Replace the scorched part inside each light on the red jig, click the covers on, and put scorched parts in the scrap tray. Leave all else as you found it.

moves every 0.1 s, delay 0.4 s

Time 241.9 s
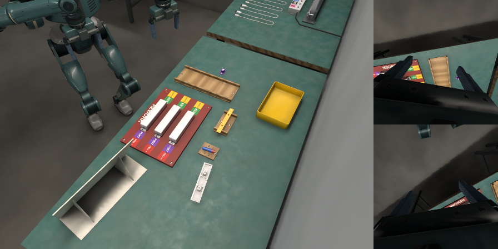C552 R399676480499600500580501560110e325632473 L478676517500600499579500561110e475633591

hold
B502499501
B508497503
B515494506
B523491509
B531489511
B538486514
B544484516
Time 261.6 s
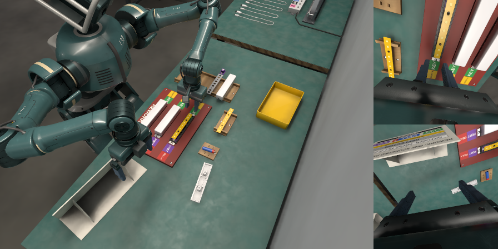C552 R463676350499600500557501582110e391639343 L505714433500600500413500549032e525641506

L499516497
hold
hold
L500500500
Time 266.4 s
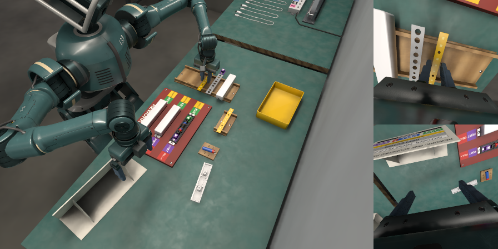C552 R463676350499600500557501582110e391639342 L524725490500600500413500549023e508657562

L479496450
L479499449
L479501448
L480500448e513489443
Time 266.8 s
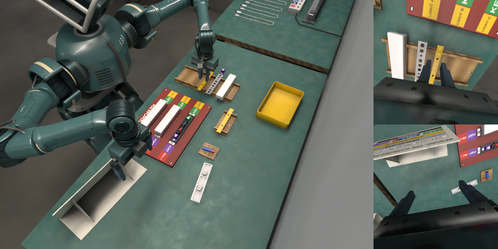C552 R463676350499600500557501582110e391639342 L520715480500600500413500549023e514652554

L480500449e507489441
L479500448
L479500448
L479501449
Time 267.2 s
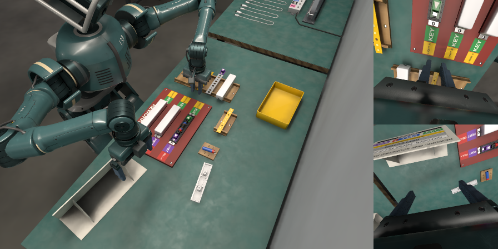C552 R463676350499600500557501582110e391639342 L511714457500600501413500549023e523645530

L480503451
L482506456
L487509468
L493510482
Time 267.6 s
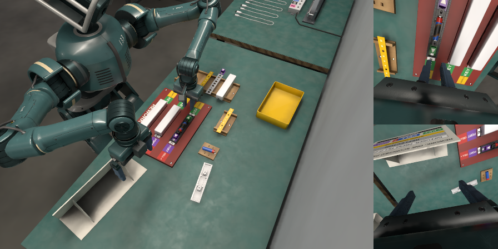C552 R463676350499600500557501582110e391639342 L502713435500600501413499549023e525641504

L498506493
L500502499
hold
hold
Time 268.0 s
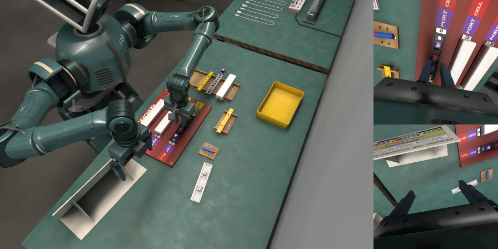C552 R463676350499600500557501582110e391639342 L494716416500600501413499549023e521644484

hold
L501501501
L504504506e501498504
L506509511
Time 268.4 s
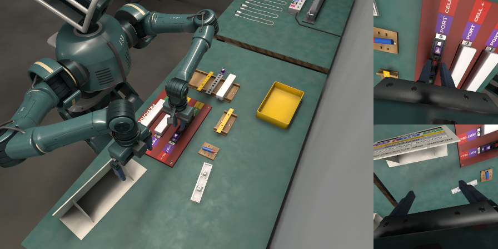C552 R463676350499600500557501582110e391639342 L493718415500600500413500549023e520645482

L507514511
L506517510
L503513506
L501508502
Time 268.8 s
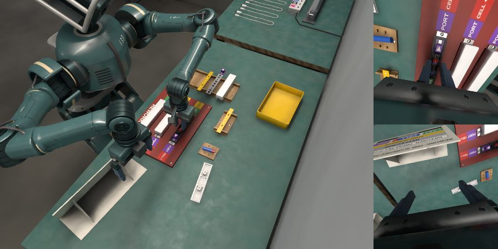C552 R463676350499600500557501582110e391639342 L494719416500600500413500549023e521644483

L500504500
hold
hold
L500503500500500500483
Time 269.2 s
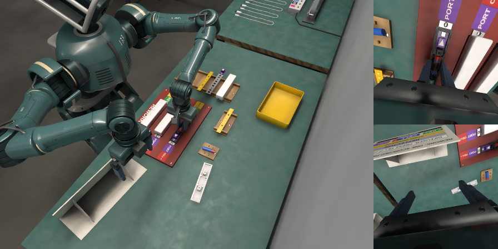C552 R463676350499600500557501582110e391639342 L496724420500600500413500549023e522647486

hold
hold
hold
L500500500
L500497500
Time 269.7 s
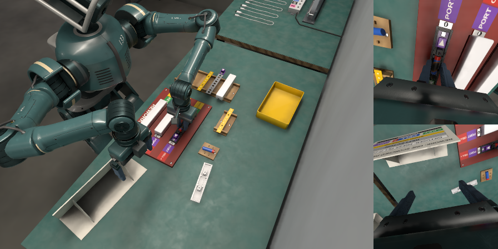C552 R463676350499600500557501582110e391639342 L497725420500600500413500549020e523647486

L500490500
L500482500
L508476502499501498500
L521475506497501496500
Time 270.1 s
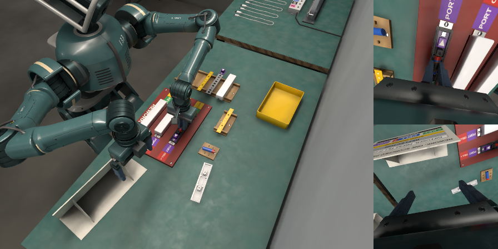C552 R463676350499600500557501582110e391639342 L497725420500600500413500549013e523647486

L535482511497500495500
L545491515497500494500
L550497517497501494500
L552499517496501494500e504501532
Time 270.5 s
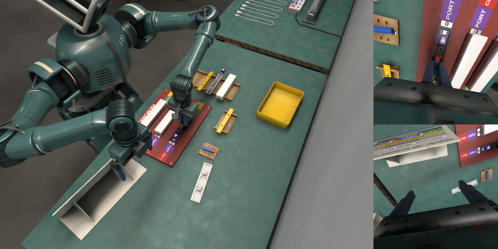C552 R463676350499600500557501582110e391639342 L499717420502600499413502550013e522644488

L553500517496500493500e502501529
L553500517496500493500e501502527
L552500517497501493500
L552499517497501493500
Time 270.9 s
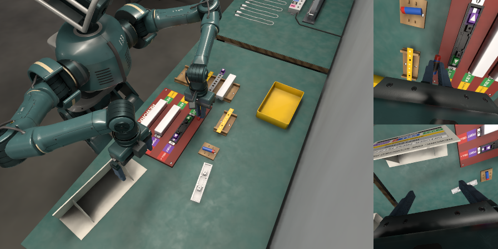C552 R463676350499600500557501582110e391639342 L519714427510599493414512550013e525643501

L551500517496500494500
L552500517496500494500
L552500517496501493500
L552499517496501493500
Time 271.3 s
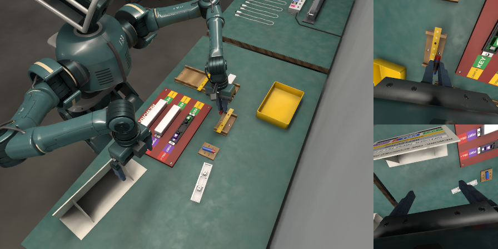C552 R463676350499600500557501582110e391639342 L542713434520597488417523550013e526644513

L552499517496501493500
L551499517496500493500
L551499517496500493500e501505502
L552499517496501493500
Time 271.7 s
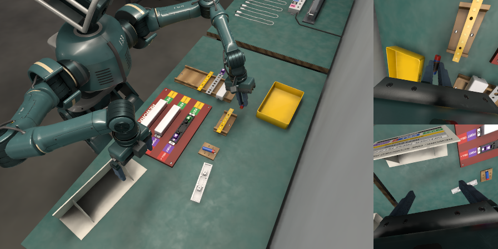C552 R463676350499600500557501582110e391639342 L562713441527595483419533549013e526647521

L552500516496501493500
L552502517496500494500
L547506515496500494500
L540513512497500494500
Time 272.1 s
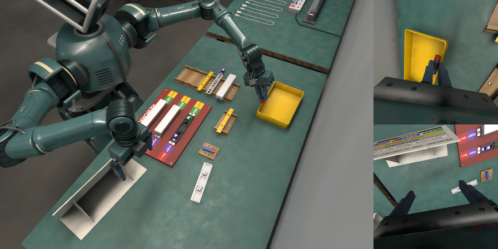C552 R463676350499600500557501582110e391639342 L587713449537590476424544547013e526651524

L528520508498500495500
L513525503498501497500
L503524500
L500517499
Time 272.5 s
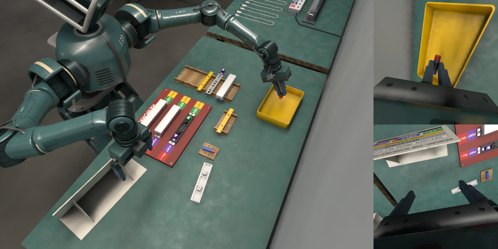C552 R463676350499600500557501582110e391639342 L606714456544585471428553545013e527656521

L499508499
L499503499
hold
hold
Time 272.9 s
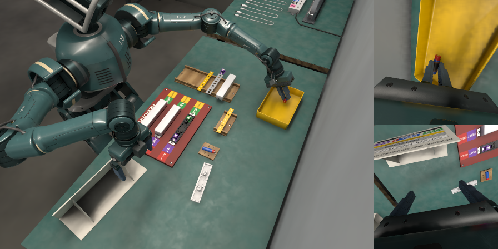C552 R463676350499600500557501582110e391639342 L614724458548582469431557544013e527663517

hold
L500497500500500500523
L500495500
L500496500
L500498500
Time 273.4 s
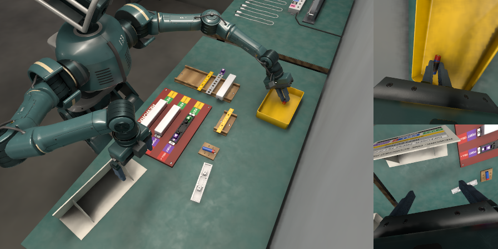C552 R463676350499600500557501582110e391639342 L614726458548582469431557544013e527664517

L500494500
L500488500
L500479500500499500500
L498474499500498501500
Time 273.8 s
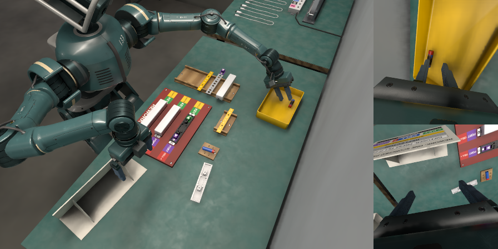C552 R463676350499600500557501582110e391639342 L614725458548582469431557544031e527664517

L489478493499493503500
L479487485499488505500
L469494477498483506500
L461498472498479508500e499482489
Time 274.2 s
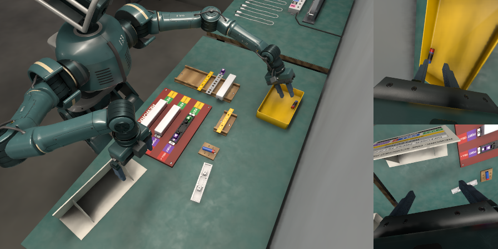C552 R463676350499600500557501582110e391639342 L614718458548582469431557544036e527661518

L457500470497477509500e499483484
L457500470497477509500e499486480
L457501470497477509500
L457501469497477509500
